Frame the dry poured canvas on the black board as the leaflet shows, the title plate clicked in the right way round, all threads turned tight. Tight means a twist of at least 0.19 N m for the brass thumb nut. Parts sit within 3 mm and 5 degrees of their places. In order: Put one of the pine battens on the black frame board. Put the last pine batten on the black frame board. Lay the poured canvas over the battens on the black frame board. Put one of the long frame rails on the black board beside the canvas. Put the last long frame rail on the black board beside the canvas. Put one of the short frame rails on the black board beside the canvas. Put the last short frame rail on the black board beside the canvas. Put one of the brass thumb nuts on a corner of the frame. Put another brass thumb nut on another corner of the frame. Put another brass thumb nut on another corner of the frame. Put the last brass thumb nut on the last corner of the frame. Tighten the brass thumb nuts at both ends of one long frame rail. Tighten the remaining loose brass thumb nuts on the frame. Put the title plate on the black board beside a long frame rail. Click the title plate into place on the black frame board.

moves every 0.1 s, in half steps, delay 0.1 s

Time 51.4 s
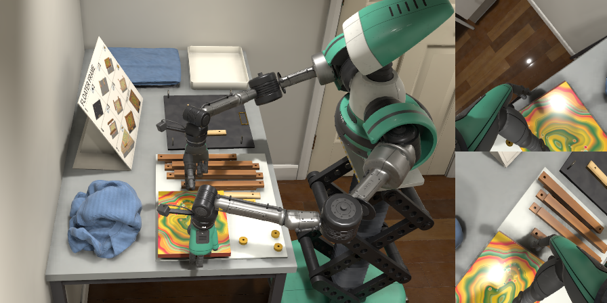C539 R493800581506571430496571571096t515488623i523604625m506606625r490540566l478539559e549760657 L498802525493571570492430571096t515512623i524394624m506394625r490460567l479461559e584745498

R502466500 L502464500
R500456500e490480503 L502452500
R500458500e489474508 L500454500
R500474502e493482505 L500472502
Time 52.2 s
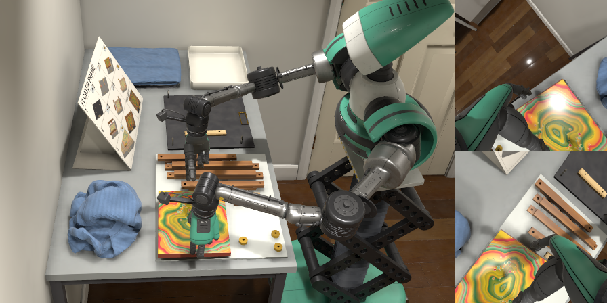C539 R493791581506571430496570571096t515488623i523604625m506606625r490540566l478539559e547755658 L498792525493571570492430571096t515512623i524394624m506394625r490460567l479461559e584742497

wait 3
B500500502
B500500511
B500500526
L502498498 B499500542
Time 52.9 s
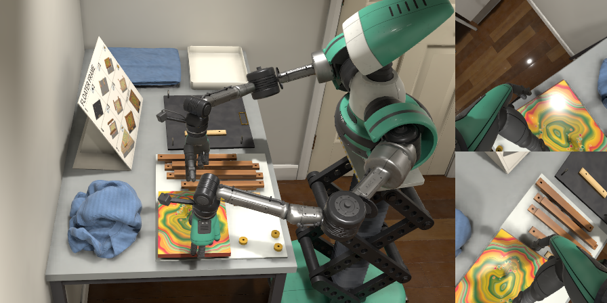C539 R493791580506571430496571571096t515488623i523604625m506606625r490540566l478539559e546755657 L499792524492571570491430571096t515512623i524394624m506394625r490460567l479461559e586742496

B499501555
B499501563
B499501565
B499500562
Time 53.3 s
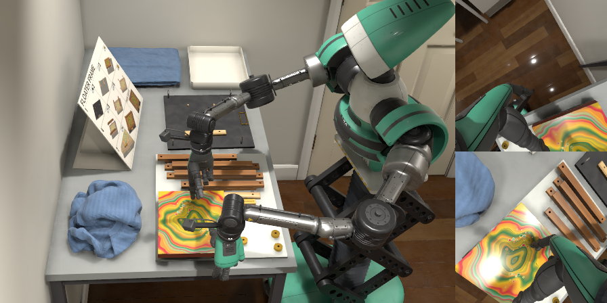C539 R500791557518571432484571569096t515488623i523604625m506606625r490540566l478539559e540755643 L515792503481571567480430569096t515512623i524394624m506394625r490460567l479461559e604742490

B500500553
B500500540
B500500524
hold
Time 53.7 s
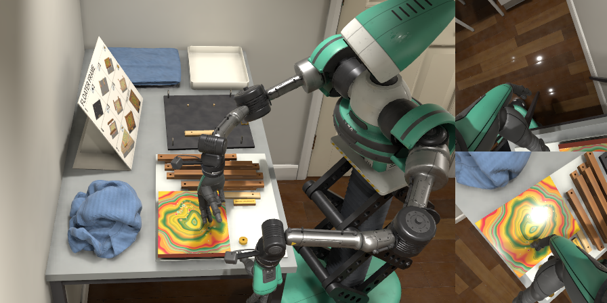C539 R510791536528571436473570566096t515488623i523604625m506606625r490540566l478539559e536755627 L534792485470571564469430564096t515512623i524394624m506394625r490460567l479461559e624742486

hold
hold
hold
hold
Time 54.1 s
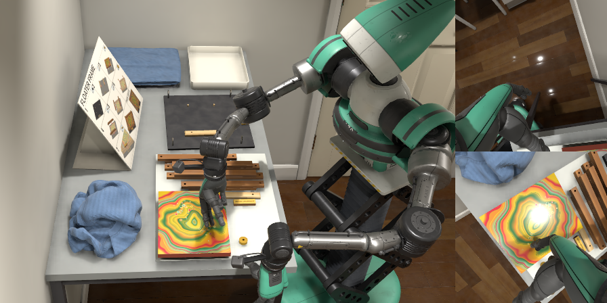C539 R511791534529571436472571565096t515488623i523604625m506606625r490540566l478539559e536755626 L535792483470571563468430564096t515512623i524394624m506394625r490460567l479461559e626742486

hold
hold
hold
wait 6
R501498508501486504500 L509494493486502504500
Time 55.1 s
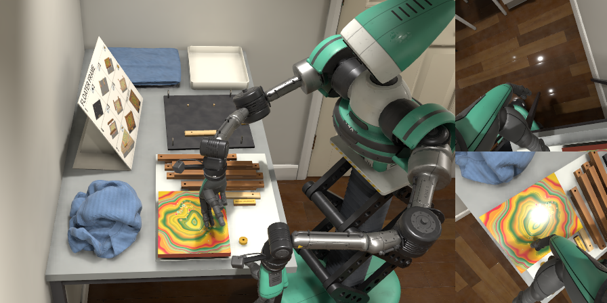C539 R511791534529571436472571565096t515488623i523604625m506606625r490540566l478539559e536755626 L536792483470571563468430564096t515512623i524394624m506394625r490460567l479461559e626742486

R502498516501470508500e488490518 L518490485471502506500
R503498520501464510500e485482522 L522488485465502509500
R503496520502466512500e487486522 L520490487467502509500
R503496518502466512500e491492520 L518490485467502509500
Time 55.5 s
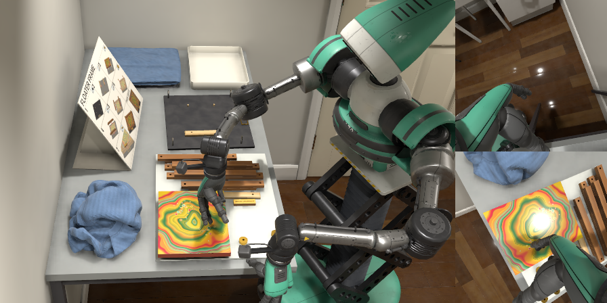C539 R512791537537573442458568560096t515488623i523604625m506606625r490540566l478539559e534753629 L538791480467580550472441576096t515512623i524394624m506394625r490460567l479461559e632741484

R502500516502466512500 L516492486467502509500
R502498514502466512500 L516492488467502511500
R504496514502466514500 L517492489467502511500
R504496516502466516500 L517492489467502511500
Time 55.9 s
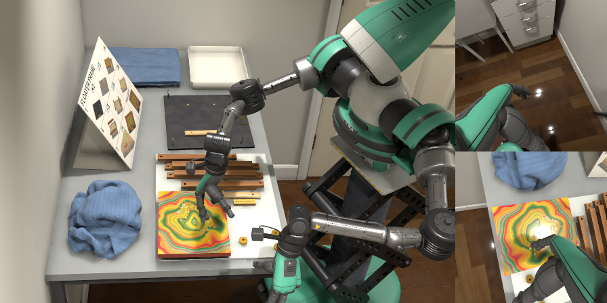C539 R513791541543577452440564549096t515488623i523604625m506606625r490540566l478539559e532752633 L541789477463587533476457587096t515512623i524394624m506394625r490460567l479461559e640739482

R502498516502468516500 L517494489468502513500
R502500514500468514500 L517494489468502513500
R504500514500468514500 L517494489468502513500
R506498513502468516500 L517494489468502513500
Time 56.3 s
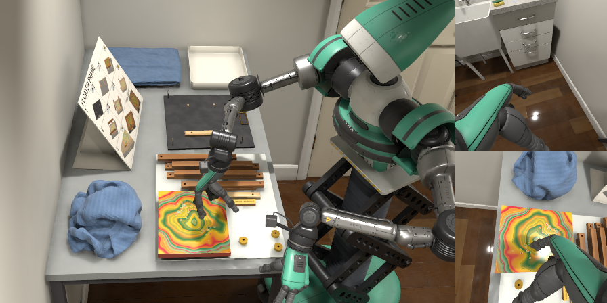C539 R513791545544583465421554529096t515488623i523604625m506606625r490540566l478539559e531751637 L545788473454589509481481596096t515512623i524394624m506394625r490460567l479461559e647739482

R504498514503468518500 L519496489468502513500
R504498514501468518500 L518496487469502513500
R504500514500468516500 L518496487470502515500
R506498513500468516500 L518496487468502515500
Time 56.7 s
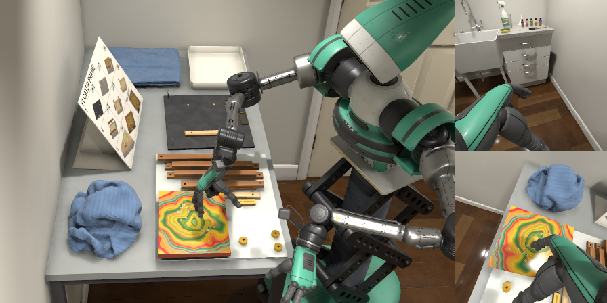C539 R514791548541588476411544512096t515488623i523604625m506606625r490540566l478539559e530751641 L548787471447584491484501599096t515512623i524394624m506394625r490460567l479461559e653739482

R506498513500468516500 L518498487468502517500
R504500514501470518500 L520496485470502517500
R506500513501470518500 L520496485472502514500
R506498513501468518500 L513498490481502509500
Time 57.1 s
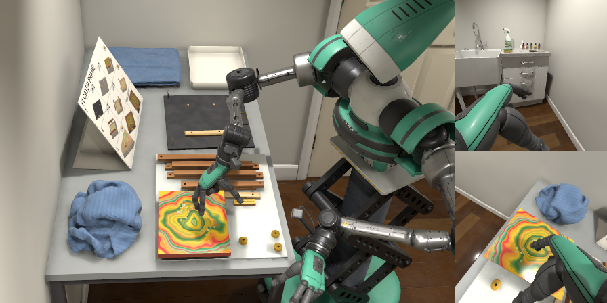C539 R515791551533594486406531487096t515488623i523604625m506606625r490540566l478539559e529750647 L553785467437572471484524596096t515512623i524394624m506394625r490460567l479461559e659740482

R506500513500468516500
R504500514500468516500
R504500514501468518500 L500500500
R506500513501468518500
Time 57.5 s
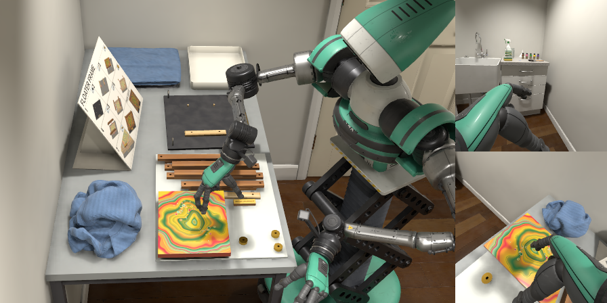C539 R516791554524597492408520467096t515488623i523604625m506606625r490540566l478539559e529750653 L554785465434567466484532594096t515512623i524394624m506394625r490460567l479461559e660741483

R506500513500468516500
R504500514500468516500
R506500513498468516500
R506500515498468516500
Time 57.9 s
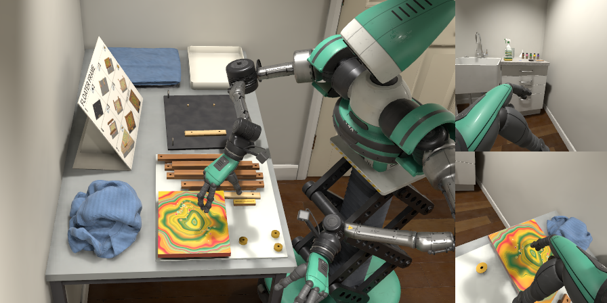C539 R516791557512599497417508445096t515488623i523604625m506606625r490540566l478539559e529750659 L554785465434567466484532594096t515512623i524394624m506394625r490460567l479461559e660741483

R504500516500468514500
R504500516500468514500
R506502513500468514500e503488532
R504502514500468514500
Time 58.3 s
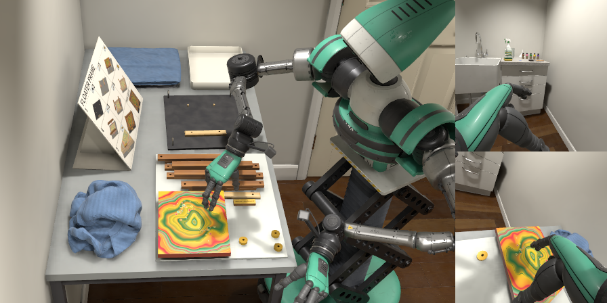C539 R517792560500600498432499427096t515488623i523604625m506606625r490540566l478539559e530749666 L554785465434567466484532594096t515512623i524394624m506394625r490460567l479461559e660741483

R504500516500466514500
R504500516500466512500
R504502516499466510500
R504502516499466510500
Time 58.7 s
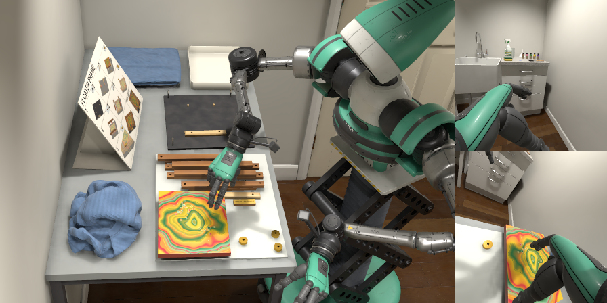C539 R517792564489599496456492410096t515488623i523604625m506606625r490540566l478539559e531747673 L554785465434567466484532594096t515512623i524394624m506394625r490460567l479461559e660741483

R504502516499466510500
R504502516499466510500
R504502516501466508500
R502502516501464506500
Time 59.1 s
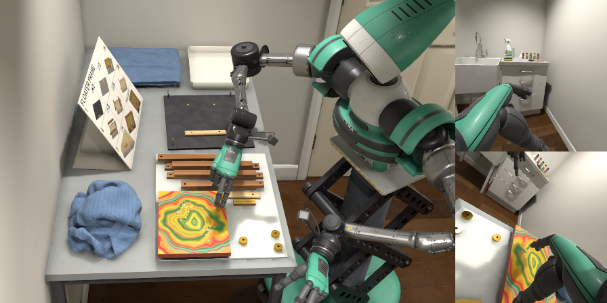C539 R518793567482598492482489402096t515488623i523604625m506606625r490540566l478539559e533745679 L554785465434567466484532594096t515512623i524394624m506394625r490460567l479461559e660741483

R502502516501464506500
R502502516501464506500
R504502516501464506500
R502502516503464504500
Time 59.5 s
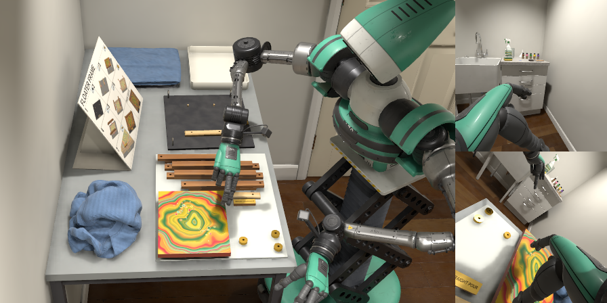C539 R519793570480597489505489401096t515488623i523604625m506606625r490540566l478539559e534744683 L554785465434567466484532594096t515512623i524394624m506394625r490460567l479461559e660741483

R500502516502464502500e501492504
R502502514502464502500e500496502
R502502516502464502500e500500498
R502502516502464500500
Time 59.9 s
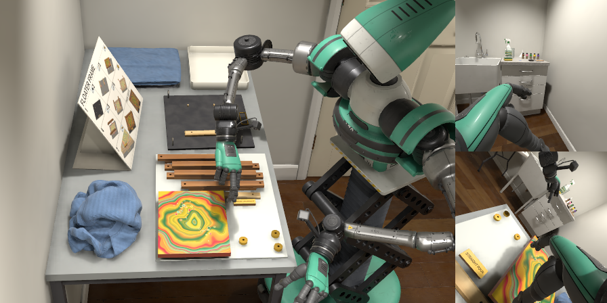C539 R519794573481597484532491406096t515488623i523604625m506606625r490540566l478539559e534742684 L554785465434567466484532594096t515512623i524394624m506394625r490460567l479461559e660740483

R502502516504464497500
R502502514504462497500
R502504514504462497500
R502504514503464495500
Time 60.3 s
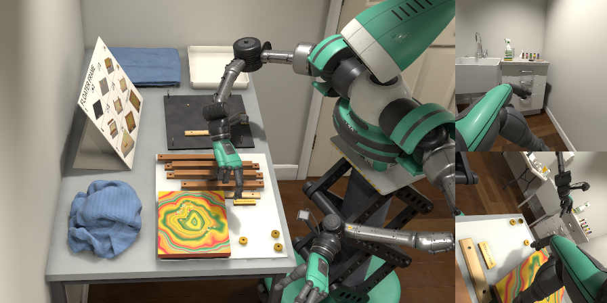C539 R520794576486597482557493418096t515488623i523604625m506606625r490540566l478539559e534744683 L554785465434567466484532594096t515512623i524394624m506394625r490460567l479461559e660740483

R502504516503466495500
R502502516503464493500
R500502516505464493500
R500502514505466493500e487498468
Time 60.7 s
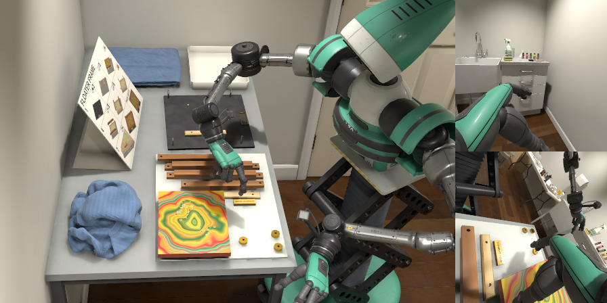C539 R521795580495598481577492436096t515488623i523604625m506606625r490540566l478539559e532746678 L554785465434567466484532594096t515512623i524394624m506394625r490460567l479461559e660740483

R502502514505466491500
R502504516507466491500
R502504516507466491500
R502504516506466489500
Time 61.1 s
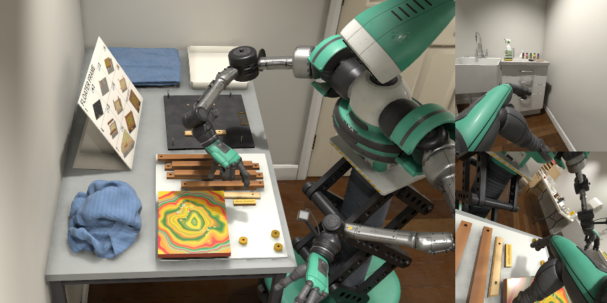C539 R521796584507599485591488461096t515488623i523604625m506606625r490540566l478539559e530746671 L554785465434567466484532594096t515512623i524394624m506394625r490460567l479461559e660741483

R500504514506466489500e490494457
R500504514506466489500e492490457
R502504516506466489500
R505506518508466489500
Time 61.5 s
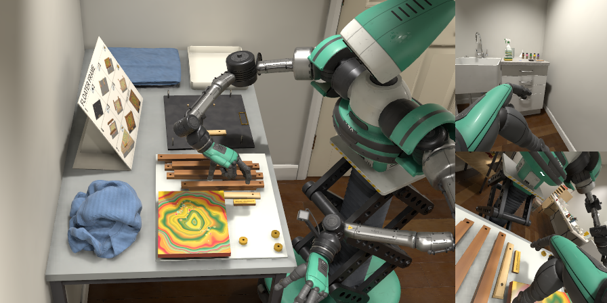C539 R522797587518598492597481485096t515488623i523604625m506606625r490540566l478539559e528745662 L554785465434567466484532594096t515512623i524394624m506394625r490460567l479461559e660741483

R502506516508470489500
R501502508505482493500
R500500502502492498500
hold
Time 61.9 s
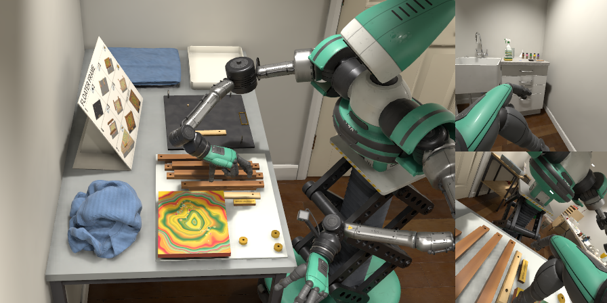C539 R522798590526597501596474505096t515488623i523604625m506606625r490540566l478539559e528746654 L554785465434567466484532594096t515512623i524394624m506394625r490460567l479461559e660740483

hold
hold
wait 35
R500502502
R501508504
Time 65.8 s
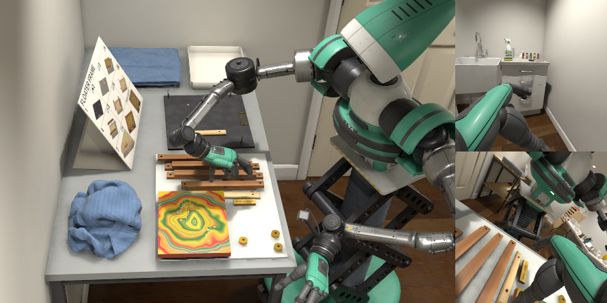C539 R522798591526597502596474506096t515488623i523604625m506606625r490540566l478539559e528746654 L554785465434567466484532594096t515512623i524394624m506394625r490460567l479461559e660740483

R503510506
R503510504
R500512500
R498512500
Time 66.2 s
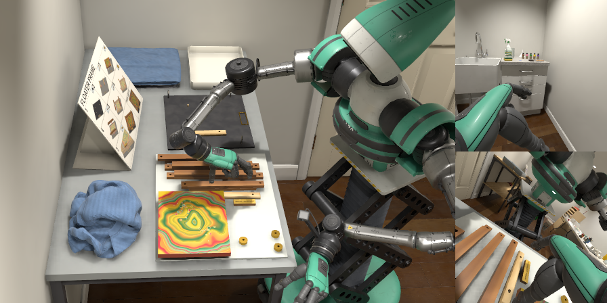C539 R523799591526597502596474506096t515488623i523604625m506606625r490540566l478539559e528747655 L554785465434567466484532594096t515512623i524394624m506394625r490460567l479461559e660740483

R500510500
R500510500
R500510500
R500510500
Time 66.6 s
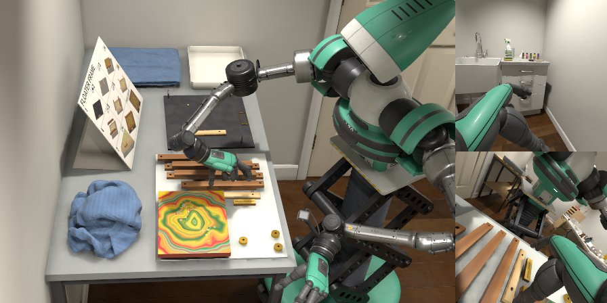C539 R522802591526597502596474505096t515488623i523604625m506606625r490540566l478539559e528748654 L554785465434567466484532594096t515512623i524394624m506394625r490460567l479461559e660740483

R500512500
R502512500
R502510500
R500510500
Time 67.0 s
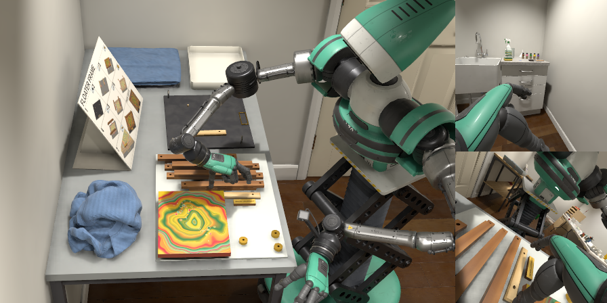C539 R523805591526597502596474505096t515488623i523604625m506606625r490540566l478539559e529749653 L554785465434567466484532594096t515512623i524394624m506394625r490460567l479461559e660740483

R500510500
R500510500
R498510502
R500512502
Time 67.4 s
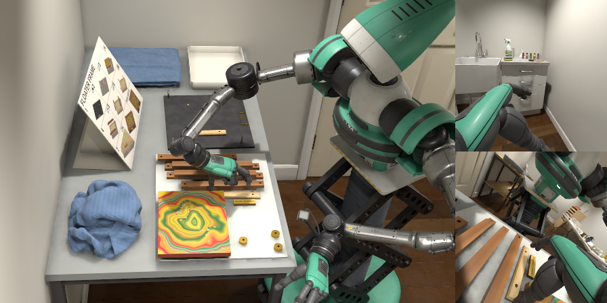C539 R523807591526597502596474506096t515488623i523604625m506606625r490540566l478539559e529750653 L554785465434567466484532594096t515512623i524394624m506394625r490460567l479461559e660740483

R500512500
R500510500
R500510500e498496498
R500512500
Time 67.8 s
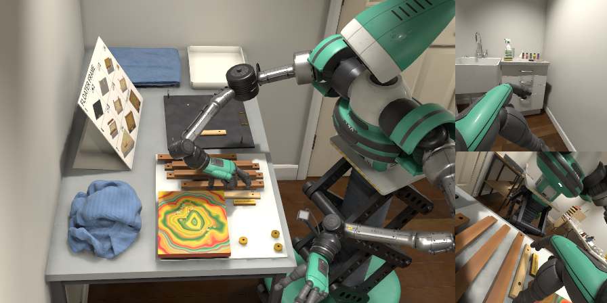C539 R522810591526597502596474506096t515488623i523604625m506606625r490540566l478539559e529752652 L554785465434567466484532594096t515512623i524394624m506394625r490460567l479461559e660740483

R500510500
R500510500
R500510500
hold
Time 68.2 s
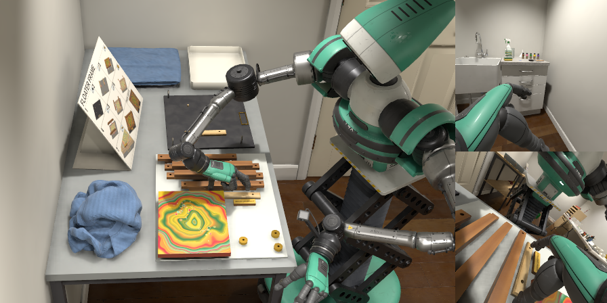C539 R522812591526597502596474505096t515488623i523604625m506606625r490540566l478539559e529752652 L554785465434567466484532594096t515512623i524394624m506394625r490460567l479461559e660741483

hold
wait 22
R512498500
R522498501
R529500502
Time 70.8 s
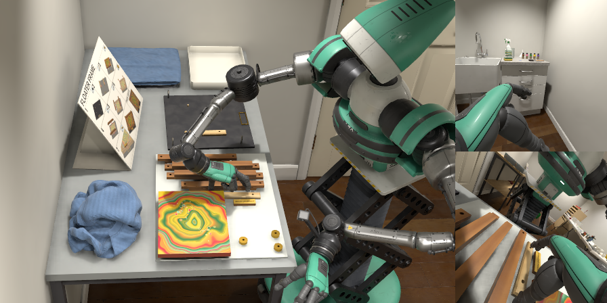C539 R523813591526597502596474506096t515488623i523604625m506606625r490540566l478539559e529752652 L554785465434567466484532594096t515512623i524394624m506394625r490460567l479461559e660741483

R533500503
R535500503
R535500503
R535500501
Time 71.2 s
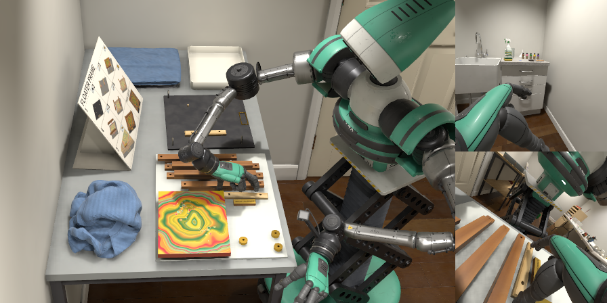C539 R530813592526597502596474506096t515488623i523604625m506606625r490540566l478539559e530753657 L554785465434567466484532594096t515512623i524394624m506394625r490460567l479461559e660741483

R535498501
R535498503
R535500503
R531500502500500500500e502496512
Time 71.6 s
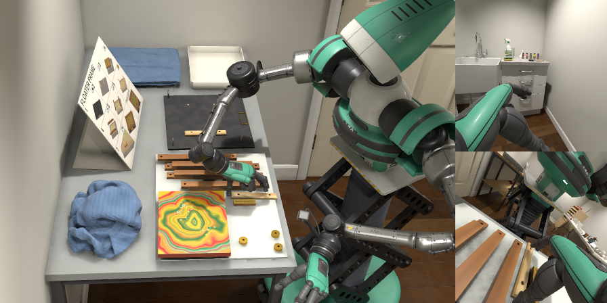C539 R538813592526597502596474506096t515488623i523604625m506606625r490540566l478539559e530754660 L554785465434567466484532594096t515512623i524394624m506394625r490460567l479461559e660741483

R524500500
R514498502
hold
R500500500
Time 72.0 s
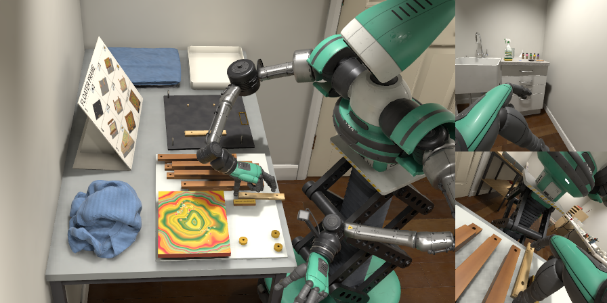C539 R543813592525597502597475506096t515488623i523604625m506606625r490540566l478539559e531753663 L554785465434567466484532594096t515512623i524394624m506394625r490460567l479461559e660740483

hold
hold
hold
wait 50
R500472500
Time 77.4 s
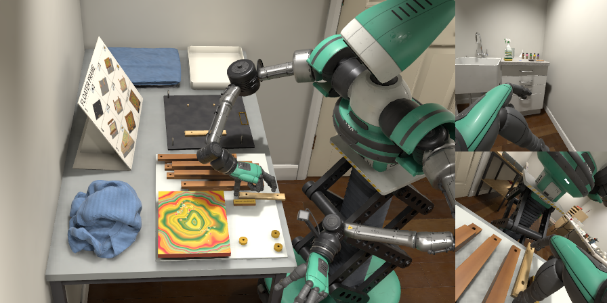C539 R543813592526597502596474506096t515488623i523604625m506606625r490540566l478539559e531753662 L554785465434567466484532594096t515512623i524394624m506394625r490460567l479461559e660740483

R500442500
R500426500
R502428502e491468509
R500456500e495478505
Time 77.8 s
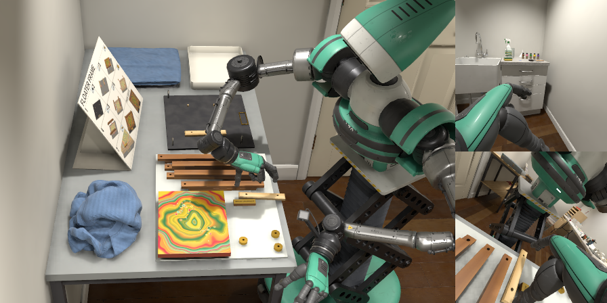C539 R543801592525597502597475506096t515488623i523604625m506606625r490540566l478539559e530750664 L554785465434567466484532594096t515512623i524394624m506394625r490460567l479461559e660740483

R500486500
hold
hold
hold
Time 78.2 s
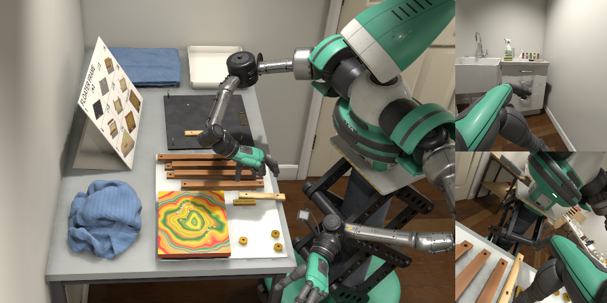C539 R543797593525597502597475506096t515488623i523604625m506606625r490540566l478539559e529747665 L554785465434567466484532594096t515512623i524394624m506394625r490460567l479461559e660740483

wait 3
B500500498
B500499488
B500499472
B500498456
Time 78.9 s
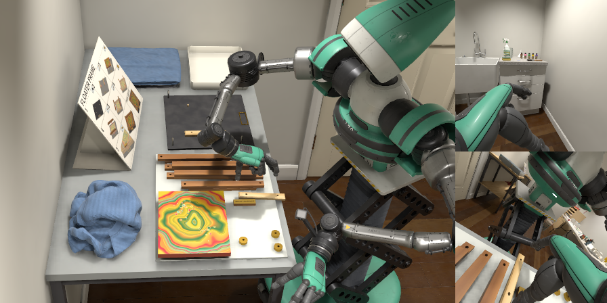C539 R543797595526597501597474503096t515488623i523604625m506606625r490540566l478539559e530747666 L551785467433567468487532594096t515512623i524394624m506394625r490460567l479461559e659740483

B500498444
L500498502 B500497437
B500497435
B500498439
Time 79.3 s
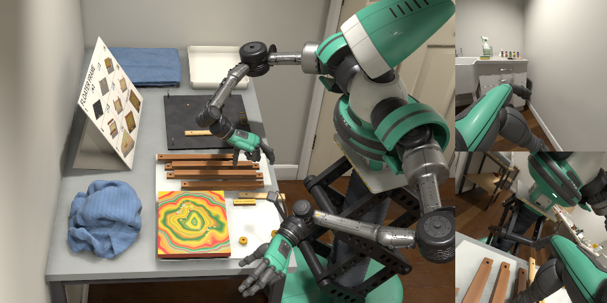C539 R541797612525597497596474486096t515488623i523604625m506606625r490540566l478539559e540747683 L527785485428567480503532595096t515512623i524394624m506394625r490460567l479461559e638740481

B500498448
B500499462
B500499480
hold
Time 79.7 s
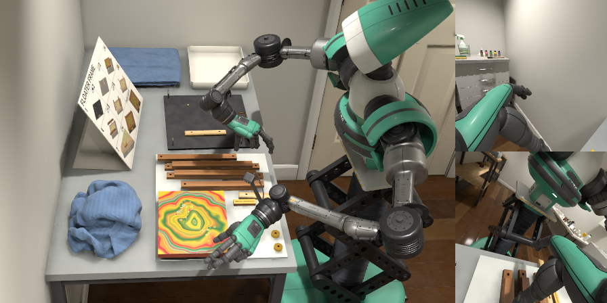C539 R542797626525597493593474473096t515488623i523604625m506606625r490540566l478539559e552747698 L510785502426567490516532593096t515512623i524394624m506394625r490460567l479461559e617740483

hold
hold
hold
hold
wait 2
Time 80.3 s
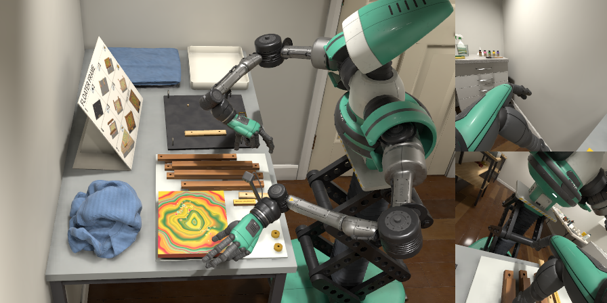C539 R542797626525597493593474473096t515488623i523604625m506606625r490540566l478539559e553747699 L510785503426567490516532593096t515512623i524394624m506394625r490460567l479461559e616740484

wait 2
Rm500498500
Ri497502499m499480497
Ri494502499m498452483
Ri493502499m500445459
Ri495502499m501462455
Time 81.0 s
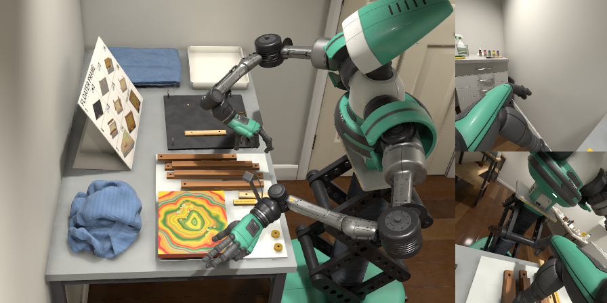C539 R542797626525597493593474473090t515488623i520604625m505581621r490540566l478539559e553747699 L510785502426567490516532593096t515512623i524394624m506394625r490460567l479461559e616740484

Rm502486469
hold
Rm500500496
Rt500505501i500499500m500500498
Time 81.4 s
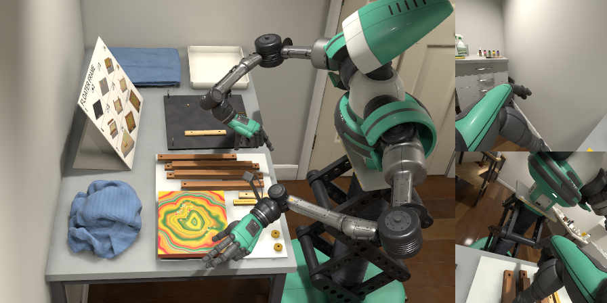C539 R542797626525597493593474473072t515488623i515606624m506544576r490540566l478539559e553747699 L510785502426567490516532593096t515512623i524394624m506394625r490460567l479461559e616740484

R506502487504510501500t500512502i500494502
R514504472508524503500t500515501i500489502
R519504463510532503500t500513496i500485498
R519504465510536503500t500510491i500488496
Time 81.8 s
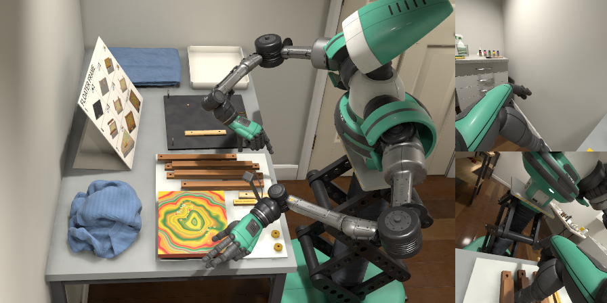C539 R543798623523597494590476464058t515499625i515600626m506544574r490540566l478539559e553748699 L510785502426567490516532593096t515512623i524394624m506394625r490460567l479461559e616740484

R515504467510536503500t500511484i499491490
R513504468510534501500t500510486i500490484
R515506467512534498500t501512491i501489487e503494506
R516506469512534498500t501505497i502490493
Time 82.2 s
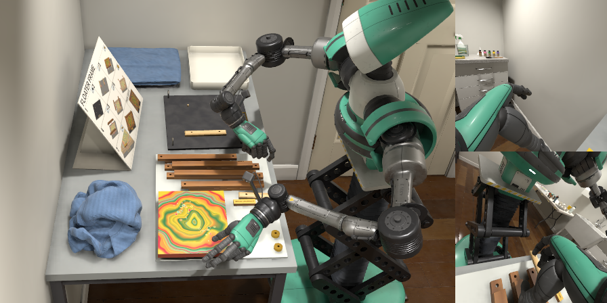C539 R547799616521598497578482440034t516514610i515582615m506544574r490540566l478539559e555748701 L510785503426567490516532593096t515512623i524394624m506394625r490460567l479461559e616740484

R514504470510534499500t501503499i501497499
R514504472510534499500t500503500i500495500
R514504472512536496500i500497500
R512504470512536496500t500502500
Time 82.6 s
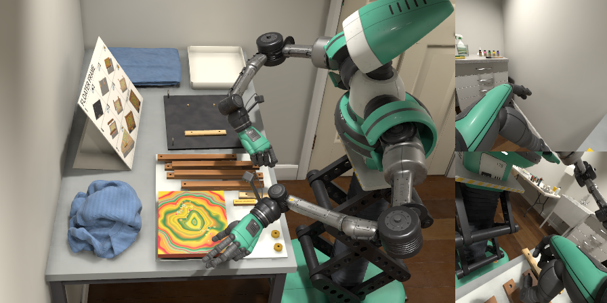C539 R550800610522598500562486423024t517520607i517574608m506544574r490540566l478539559e555747702 L510785502426567490516532593096t515512623i524394624m506394625r490460567l479461559e616740484

R512506470510534497500t500499499i500498499
R514508470509534495500i500500499e496494499
R514508470509534493500t500500499i500499499
R514510470509534493500t500503499i500497499m500500498r500500499l501500499
